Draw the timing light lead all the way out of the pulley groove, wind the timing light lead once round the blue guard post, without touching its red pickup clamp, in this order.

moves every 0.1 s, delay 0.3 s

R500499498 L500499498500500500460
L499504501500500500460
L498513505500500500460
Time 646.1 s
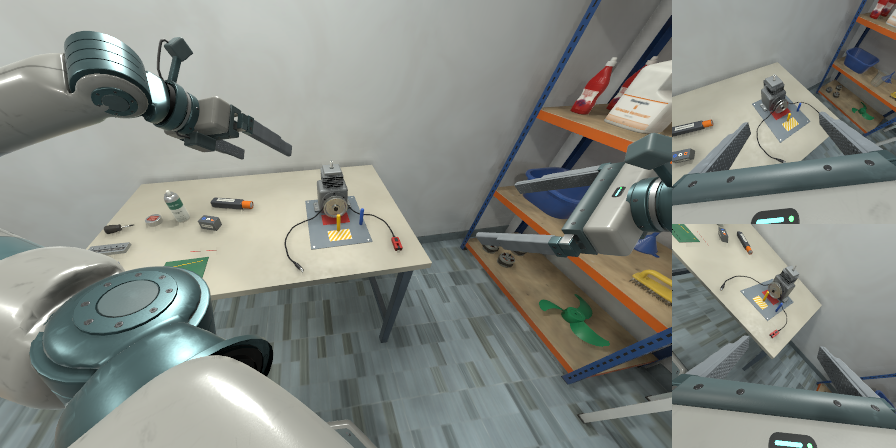C542 R578572335472564571568460562128e639587241 L458560374542565564590477464128e354540300

L496527512500500500460
L495541517499499500462
L493555522
L492565526499500500500e499507502
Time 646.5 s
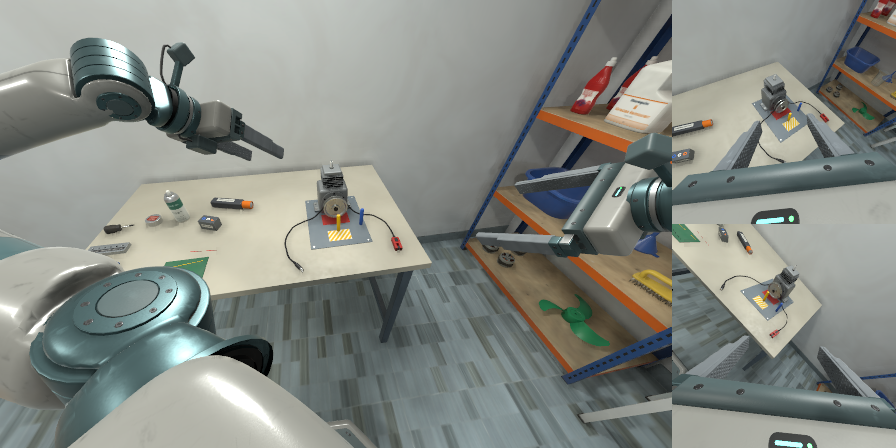C541 R578572335472564571568461562128e639587241 L457562375542565564590477464068e354540300

L491572528499500499500e501510507
L491575527e503513513
L491576523499499500500e504516518
L493576519499498502500e507518525
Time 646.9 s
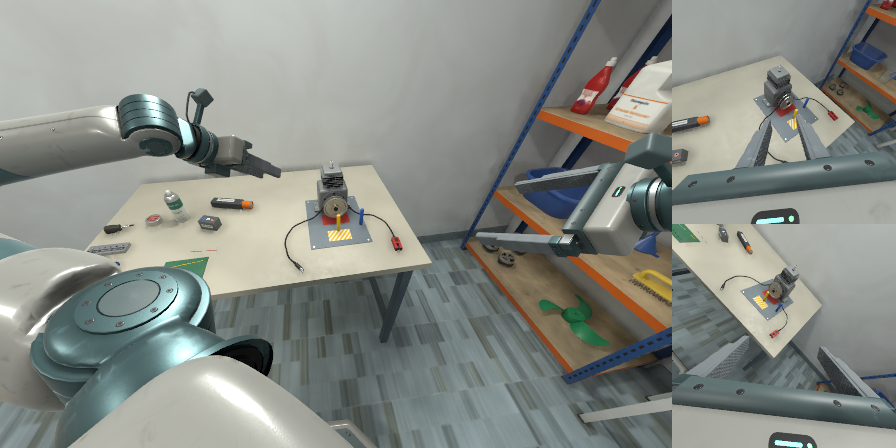C541 R578572335472564571568461562128e639587241 L455584385542566563590476464046e353542299

L495574514499497504500e508520529
L496573510499495506500e510522533
L497571507500494507500e514523537
L498570504501492509500e519523544
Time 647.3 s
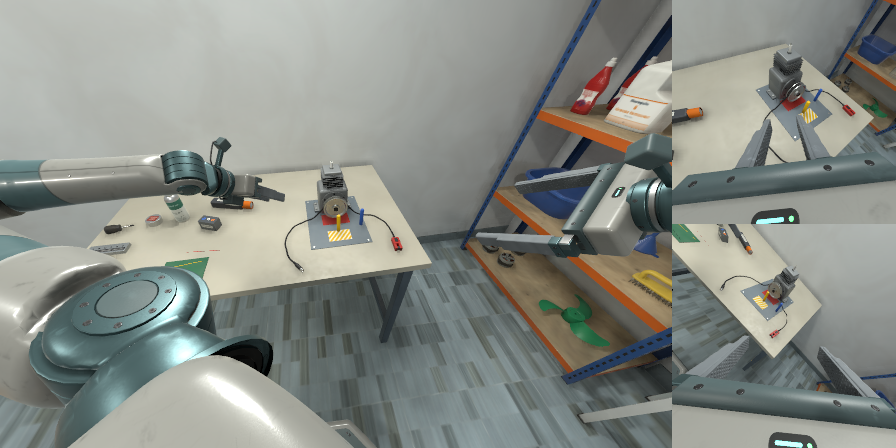C542 R578572335472564571568461562128e639587241 L453610392540567563591477466046e355547306

L499565504501492510500e523521548
L498560504501491510500e527517550
L497553507501492510500e529514547
L496546509501493509500e529513543
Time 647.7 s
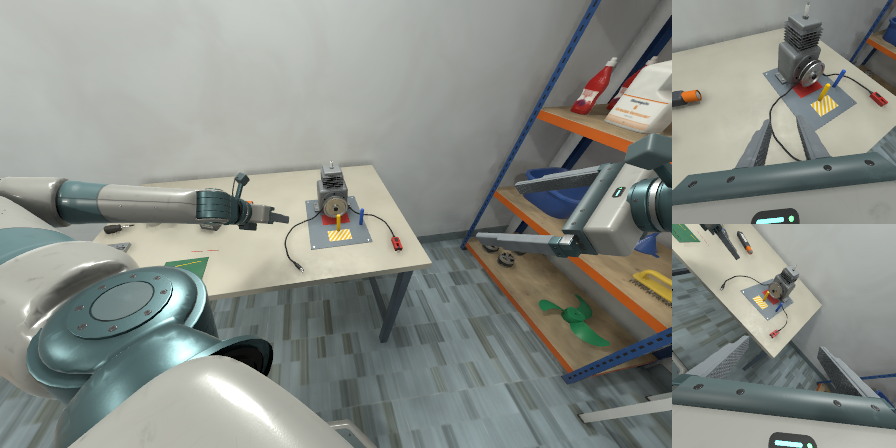C542 R578572335472564571568461562128e639587241 L452634395529570565595485473046e360555318

L496538512501494508500e526512536
L496531512501495506500
L496524512501496505500
L496519510
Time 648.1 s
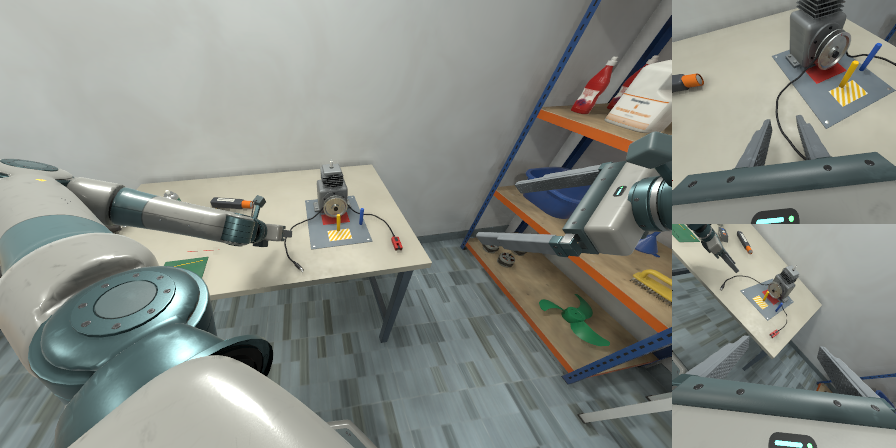C542 R578572335472564571568461562128e639586241 L451649397518571568598494481046e367558329

L497512507500498502500
L498506503
hold
hold
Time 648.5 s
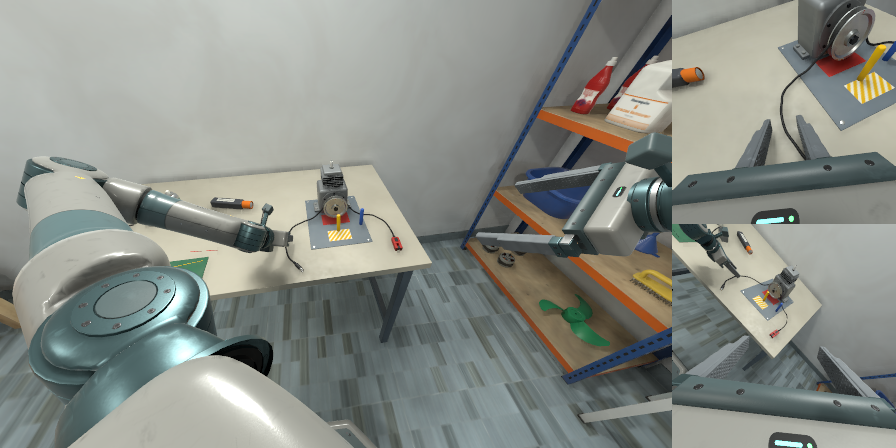C542 R578572335472564571568461562128e639586241 L449658402511572569599500485046e374561339

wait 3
L501498498
hold
L500497498
hold
L500498499
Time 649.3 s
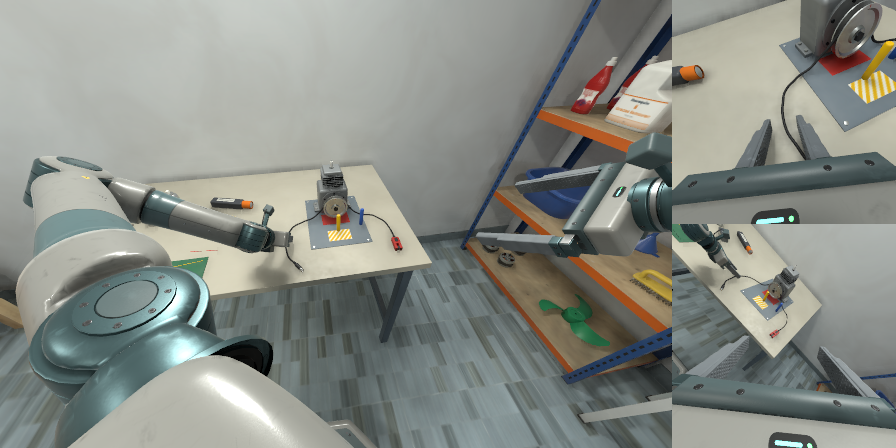C542 R578572335472564571568461562128e639587241 L449659402510572569599500486046e374562339

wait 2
L500500499
L500502499
L500504499
L500505499
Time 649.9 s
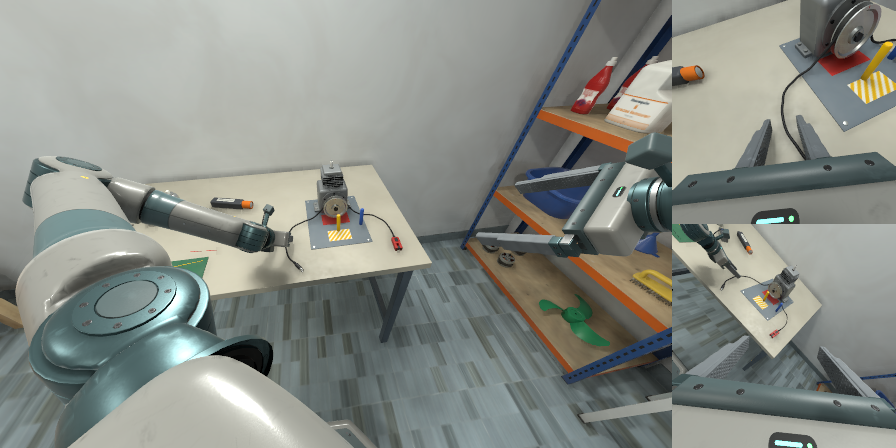C542 R578572335472564571568461562128e639586241 L449658402510572569599500486046e374562339

L500505500
L500505500
L500506499
L500506499
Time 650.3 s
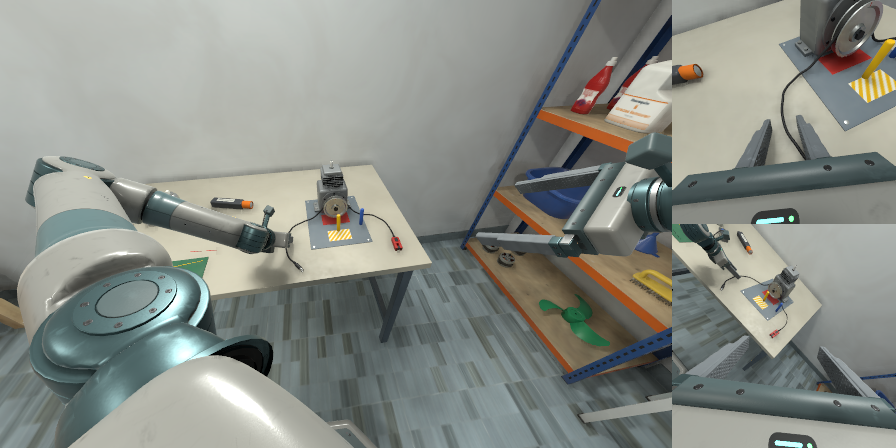C542 R578572335472564571568461562128e639586241 L449660402510572569599500486046e375562340

L500506499
L500499499
hold
hold
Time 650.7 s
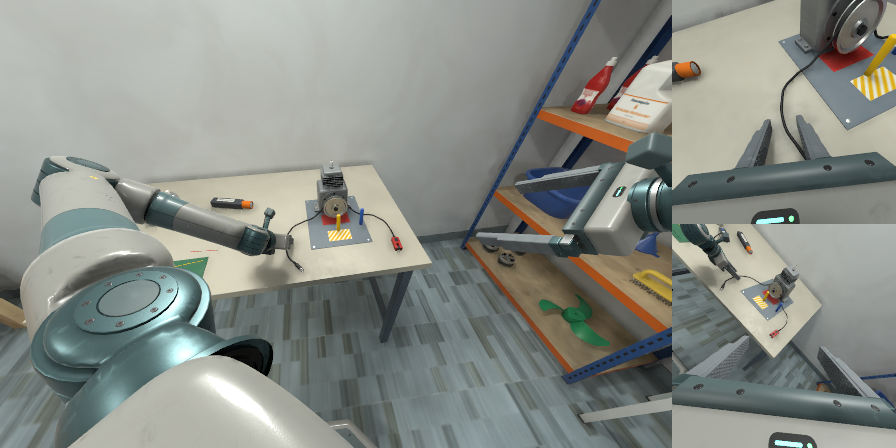C542 R578572335472564571568461562128e639586241 L449662403510572569599500486046e376563341

hold
hold
hold
L500499499500500500460
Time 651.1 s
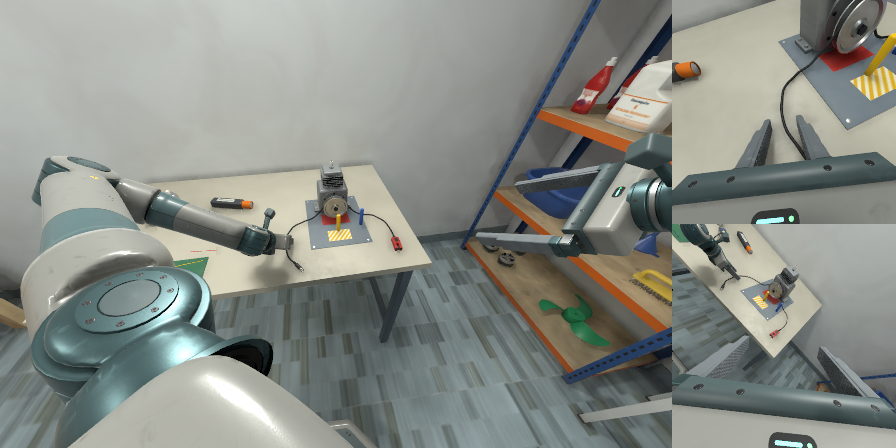C542 R578572335472564571568461562128e639587241 L449662403510572569599500486046e376562341

L500498499500500500460
L500498499500500500473
hold
hold
hold
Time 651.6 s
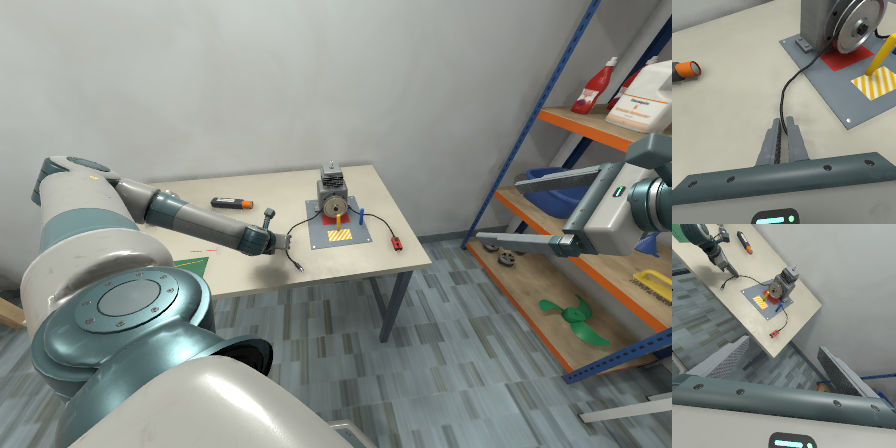C542 R578572335472564571568461562128e639587241 L449662403510572569599500486005e376562341

L501488499
L502476500
L504458502
L506444504
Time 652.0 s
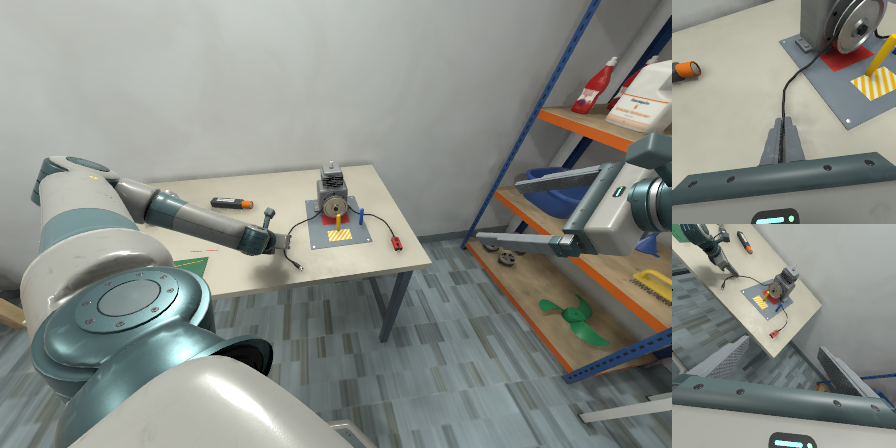C542 R578572335472564571568461562128e639586241 L449662403510572569599500486005e375562341

L510432505501500499500
L514425505502501499500
L518422505
L522422506502501499500
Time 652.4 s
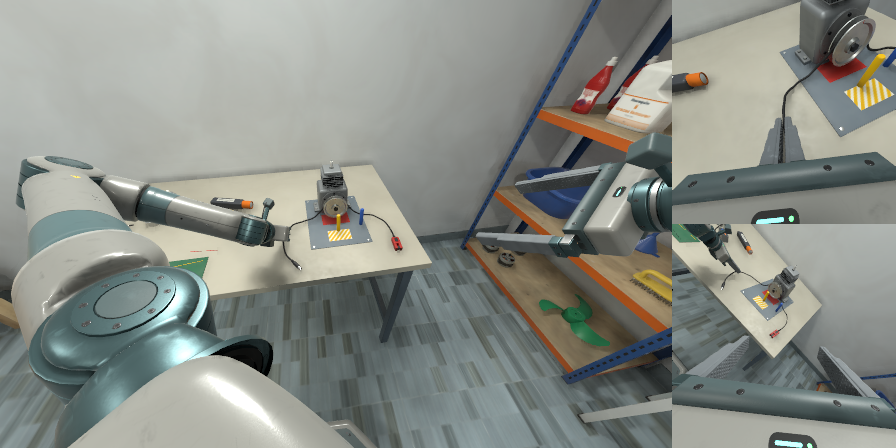C542 R578572335472564571568461562128e639587241 L450648404510572569599500486005e371559335

L524423506502501498500
L527424507503501498500
L529425509503502498500
L531426511503502498500
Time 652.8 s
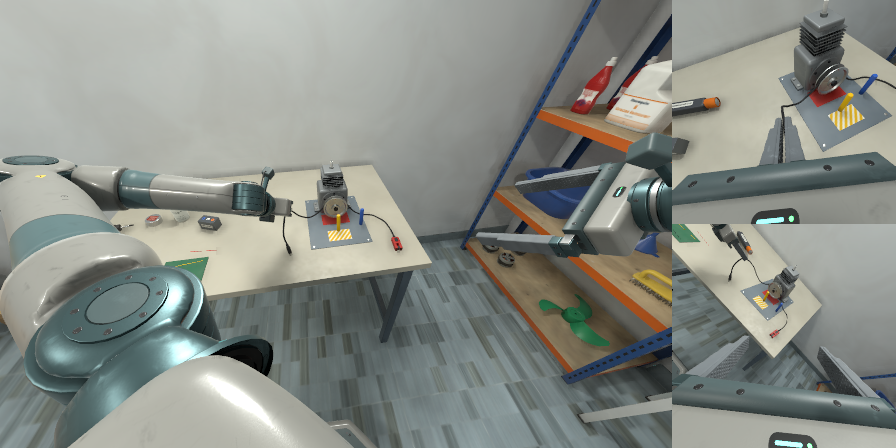C542 R578572335472564571568461562128e639587241 L456623406511571570599499485005e370557334

L533426513502503498500
L535427514502503498500
L537428514502504498500e535488533
L539428514502504498500e537483533
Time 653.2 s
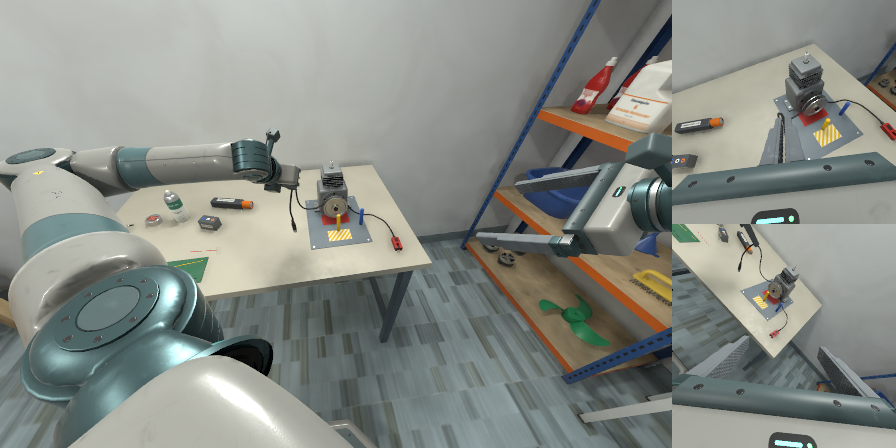C542 R578572335472564571568461562128e639587241 L466598409515568571598497483005e375556340

L541428513503505498500
L542429512502506499500
L544431511502507499500
L545433511502508499500
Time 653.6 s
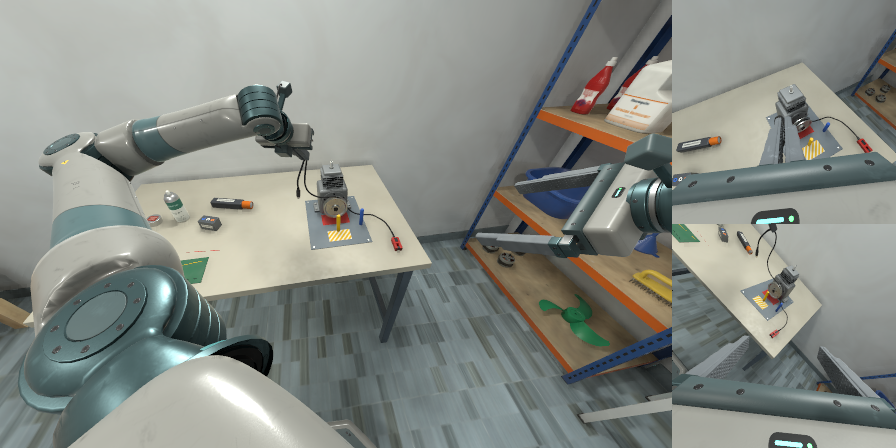C542 R578572335472564571568461562128e639587241 L478575415519567571597495478005e387552351

L548434511502509499500e546471524
L550435510501510499500e550468522
L552437509501510500500e551466519
L554439506501510500500
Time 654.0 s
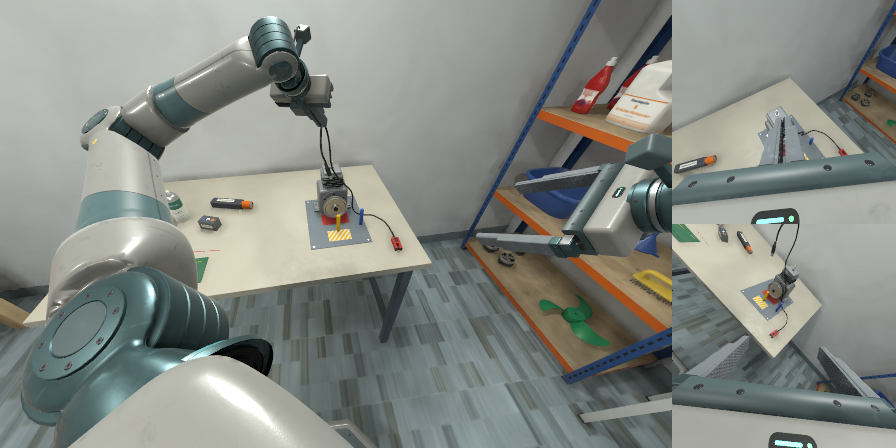C542 R578572335472564571568461562128e639587241 L493552419526566571595494470005e401543361

L557441501501509500500
L559443495501509500500
L560448484501509500500
L559453472501508500500
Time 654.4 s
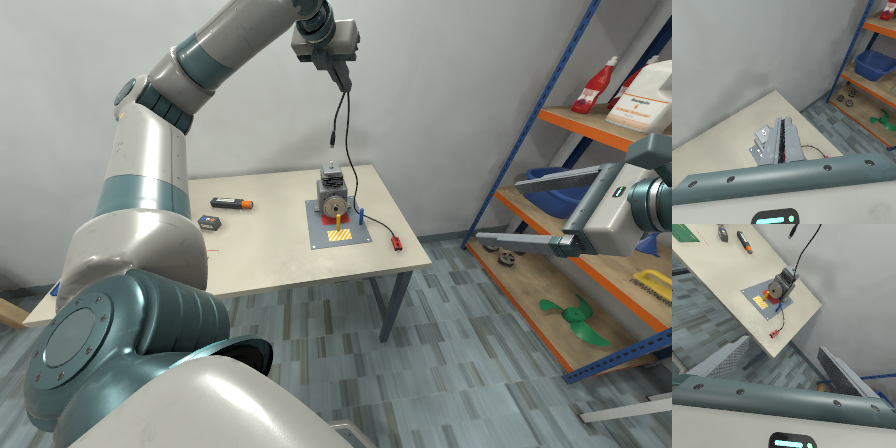C542 R577572335472564571568461562128e639586241 L508534422533566567592494461005e414534365

L553463456501508500500e545470499
L545472443501507500500e535473496
L529488432501506500500
L511503426500505501500
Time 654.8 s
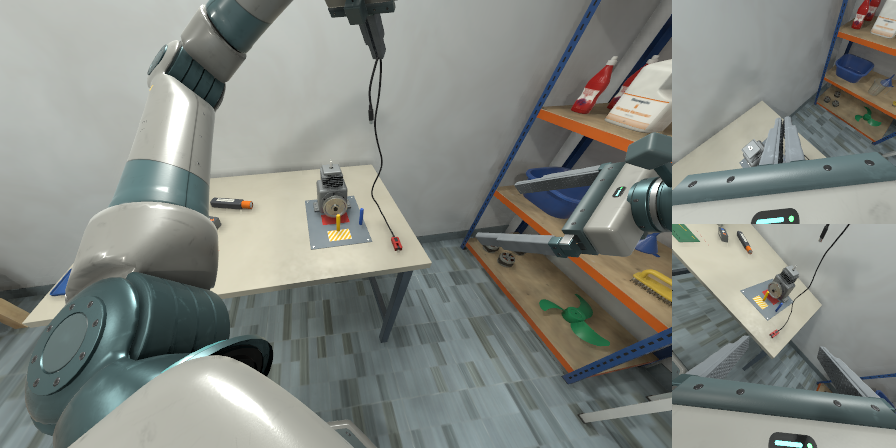C542 R577572334472564571568461562128e638586241 L530515418540566563587495451005e436520368

L491518427
L474528433498502501500
L458537445
L447542458498500501500e452521497
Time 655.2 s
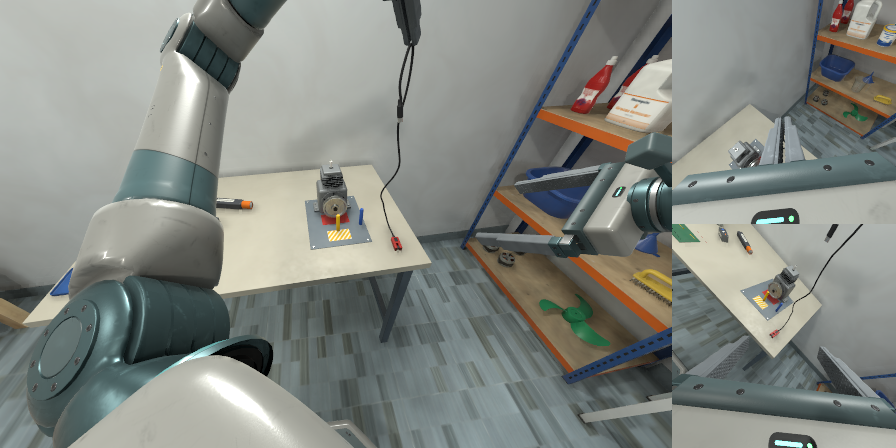C542 R577572334472564571568461562128e638586241 L539512396544565562583496445005e439515367

L438544476498498501500
L434545492498497501500
L434544510498496501500
L438543524499495501500
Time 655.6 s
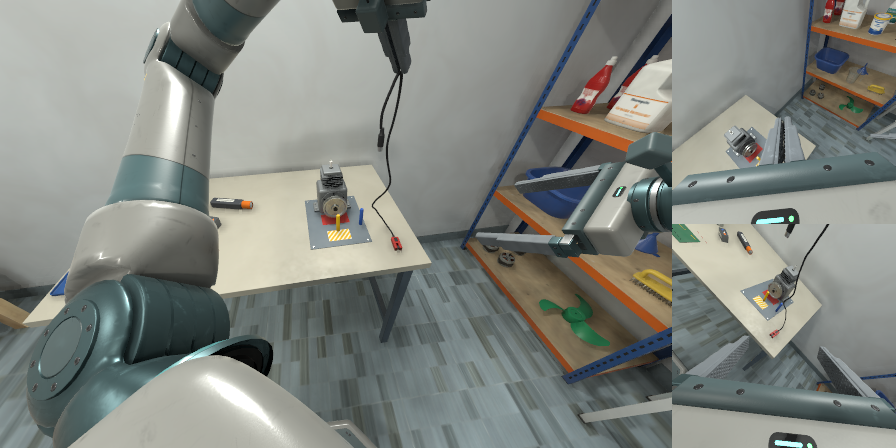C542 R577572335472564571568461562128e638586241 L526524379544566561583496444005e425521366

L446540539499494501500
L454537549500493501500
L463533555500494501500
L471529555501494500500
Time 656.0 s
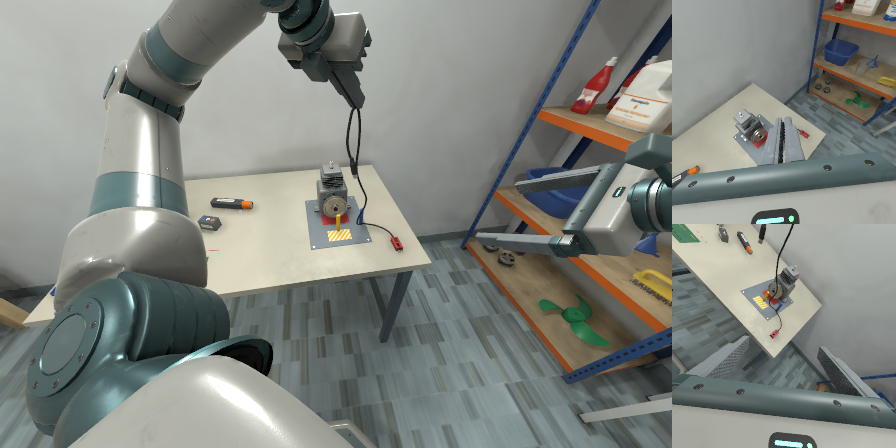C542 R577572335472564571568461562128e639587241 L505539382541567562585495448005e404536361

L479523548501495500500
L484517539501496500500
L491509524501497500500
hold
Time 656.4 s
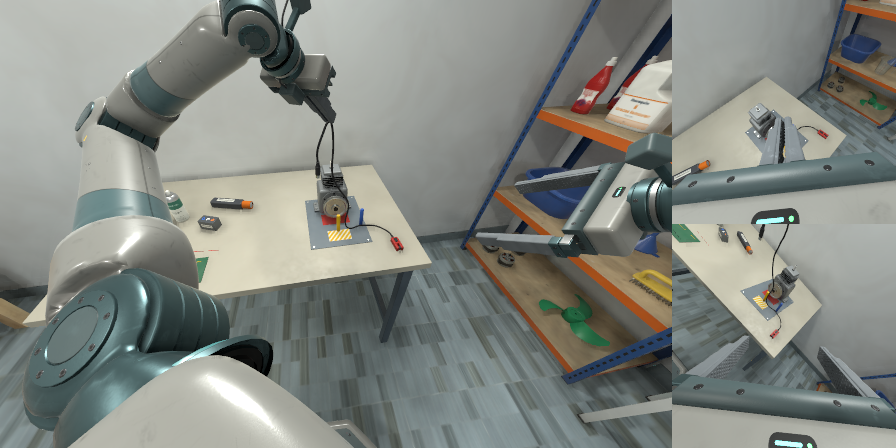C542 R578572335472564571568461562128e639587241 L493550401537567564589496454005e393545356

L499500502
hold
hold
hold
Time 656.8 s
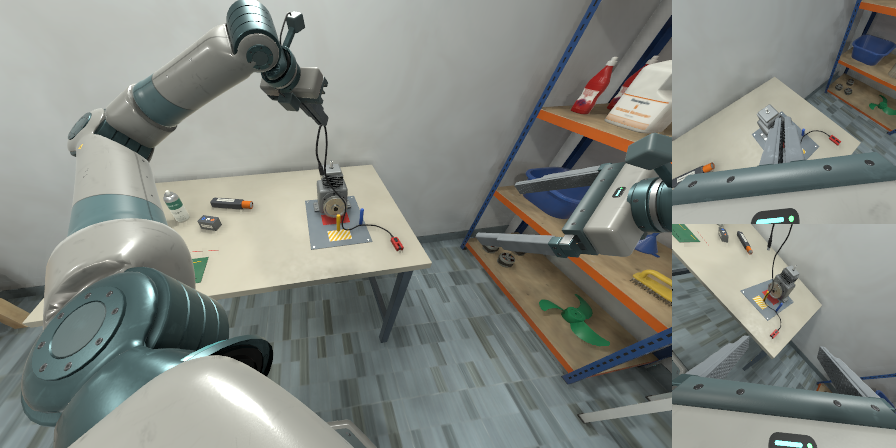C542 R578572335472564571568461562128e639587241 L490554409535567566590496457005e392547355

L502501511500499500500
L503503526500498500500e507498505
L506507546501497500500
L508510559502496500500
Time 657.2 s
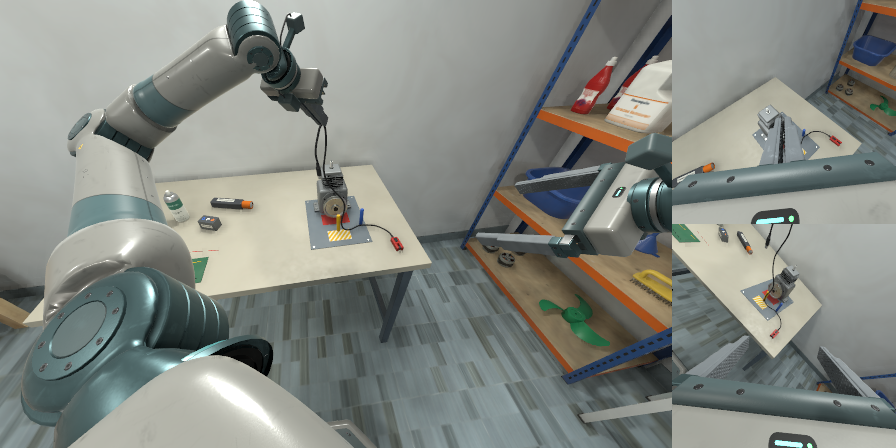C542 R578572335472564571568461562128e639587241 L490554409534567566590496457005e392547355

L512514568503495500500
L516518572503495500500
L521523571503496499500
L526527569504497499500e538506521
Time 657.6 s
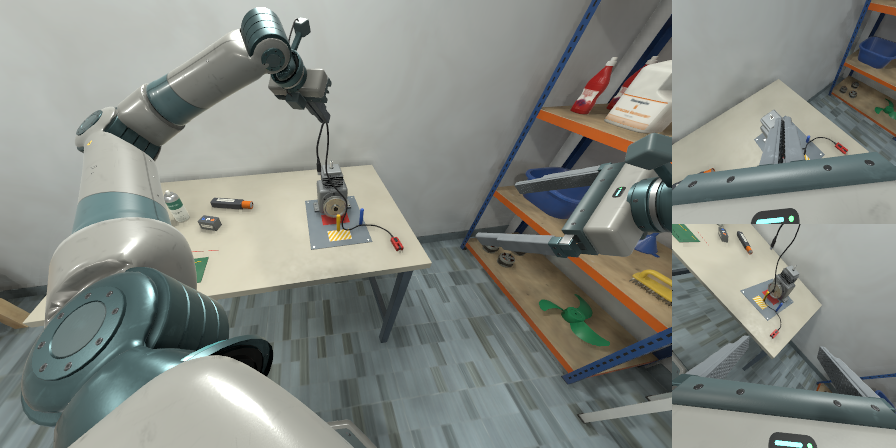C542 R578572335472564571568461562128e639587241 L491556422533567567591496459005e395547357

L532532564e542505521
L538535559505499500500
L543539553505500500500
L548540547505501500500
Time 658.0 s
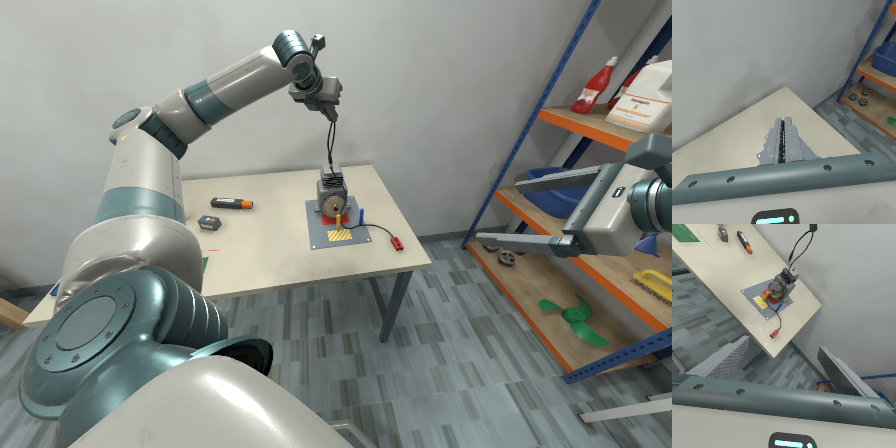C542 R577572335472564571568461562128e639586241 L498564446530565569593496464005e406548364

L554542540505502499500
L558543534505503500500
L563543525505504500500
L566541518505505500500
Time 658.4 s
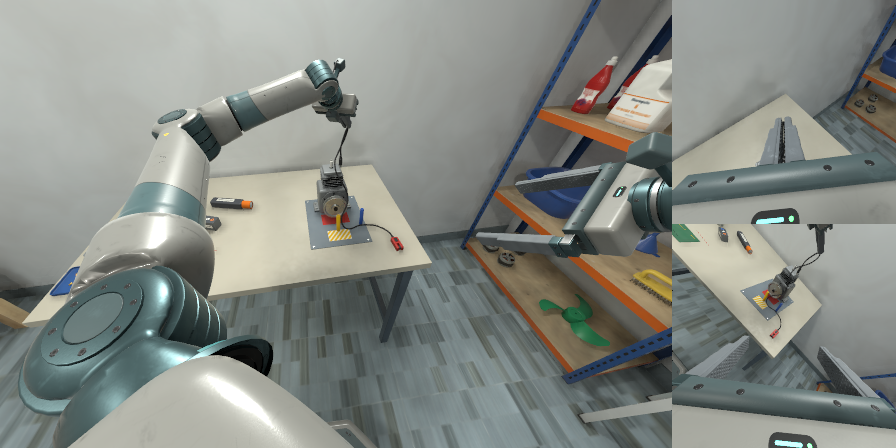C542 R577572334472564571568461562128e639586241 L513578467530562573593498464005e426552372

L569539508504506500500
L571537500504507500500
L573534491504508500500
L574531484504509500500e557518498
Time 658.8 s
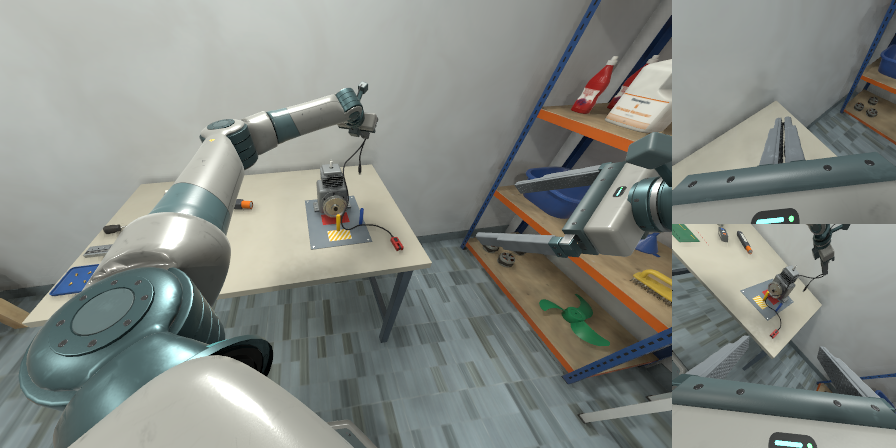C542 R577572334472564571568461562128e639586241 L534592476533559574591500459005e445559375

L573526475503510500500e551514496
L571522467502511500500
L567517458502513501500
L564513452502514501500
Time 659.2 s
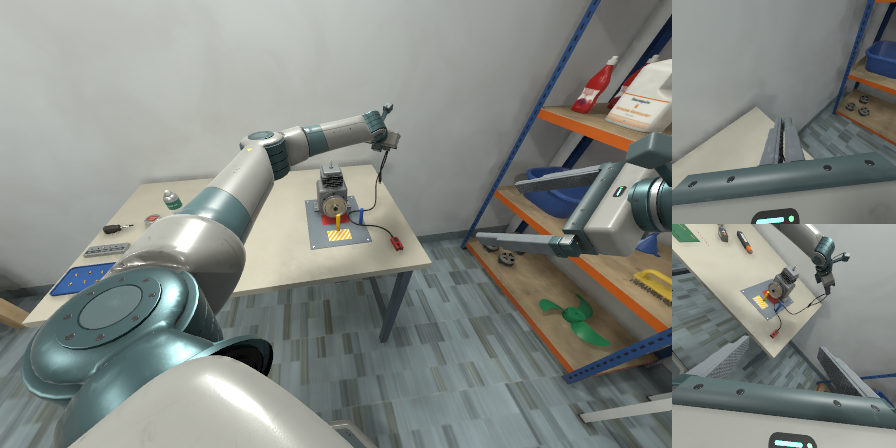C542 R577572334472564571568461562128e638586241 L557604474540556573587502451005e462565375

L558509444501514501500
L552507438500515501500
L543504432499515500500
L534502427499516501500
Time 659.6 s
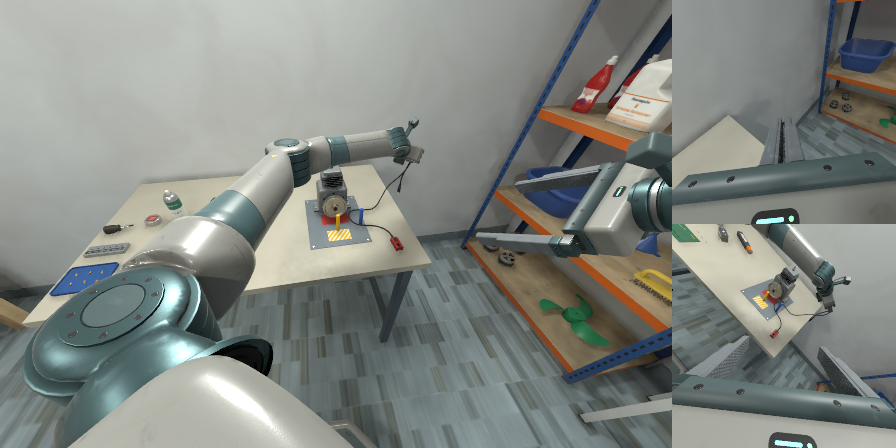C542 R577572334472564571568461562128e638586241 L577610463548555569581504441005e470567374

L523500423498516500500
L513498421498516501500
L502497420496516501500
L492496420495516501500
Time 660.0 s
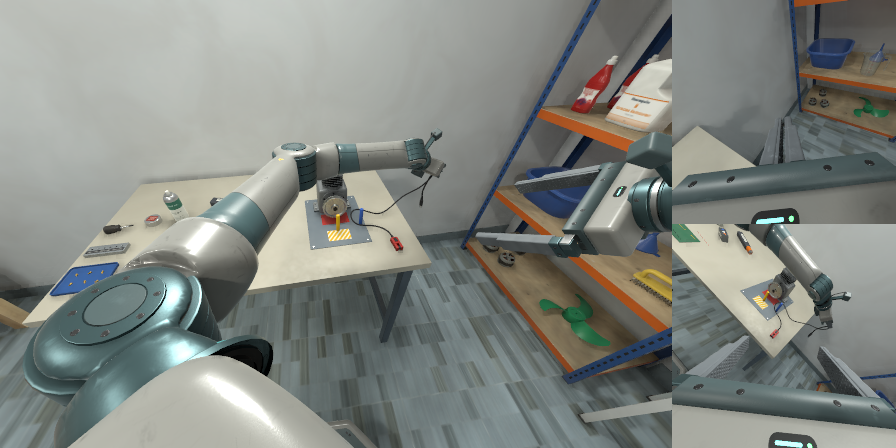C542 R577572334472564571568461562128e638586241 L594612439559555558568504427005e471569374

L482495421494516501500
L473495423493515501500
L464495427492514501500
L458495430490513501500
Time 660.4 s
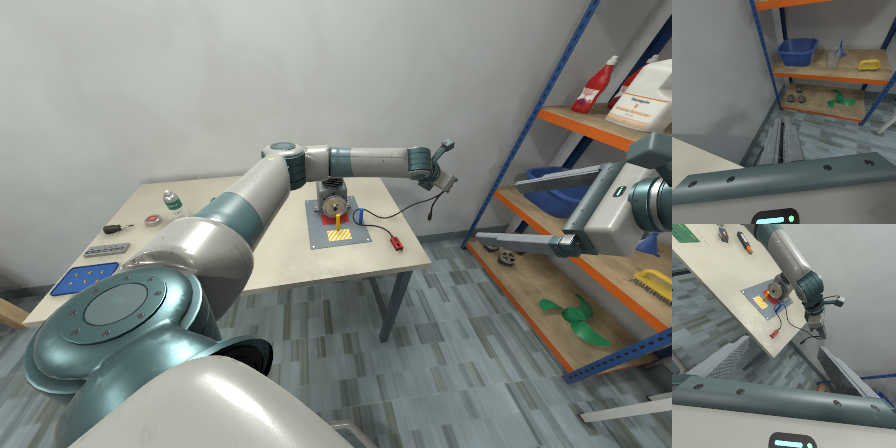C542 R577572334472564571568461562128e638586241 L595611413568558545554502416005e462569375

L451496435489511502500
L445496440488510503500
L439497446487509503500
L435497451487507504500
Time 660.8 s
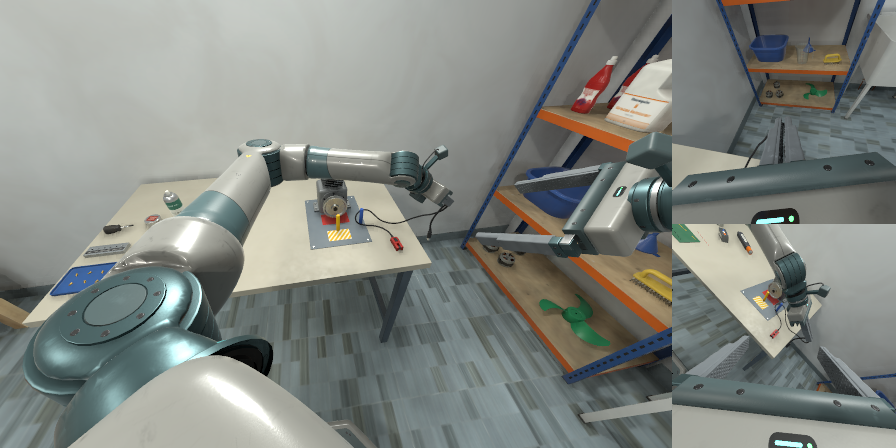C542 R577572334472564571568461562128e638586241 L584610389574561529540495409005e447567375

L431499456486505504500e439486486
L428499461486504505500
L426501466487502506500
L424502470488500506500
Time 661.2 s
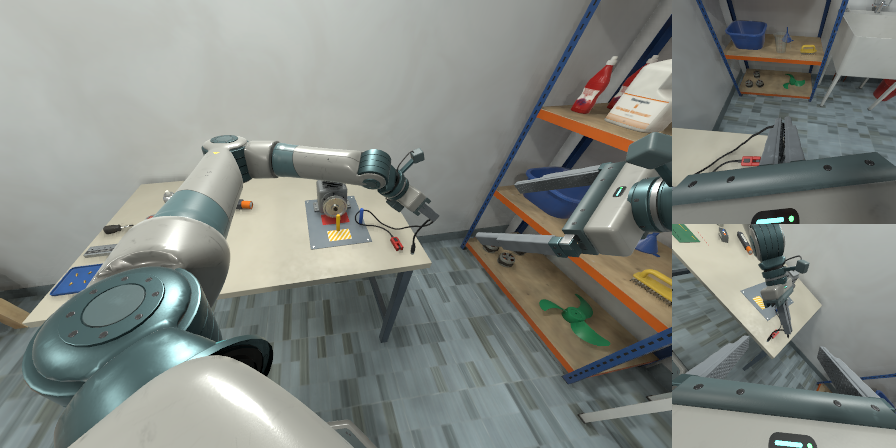C542 R577572334472564571568461562128e638586241 L567609373574566515533485407005e432564374

L423503473489498506500
L422504477489497506500
L422505480490495506500
L421506484492493506500
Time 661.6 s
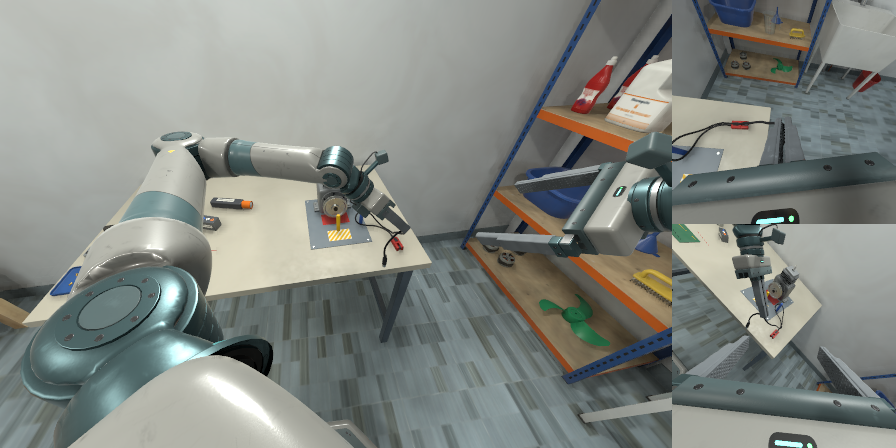C542 R577572335472564571568461562128e639586241 L540610361570572503533472410005e405560364

L420507488494492506500
L419507491496490505500
L419507496498489505500
L419507500500487504500e444492425
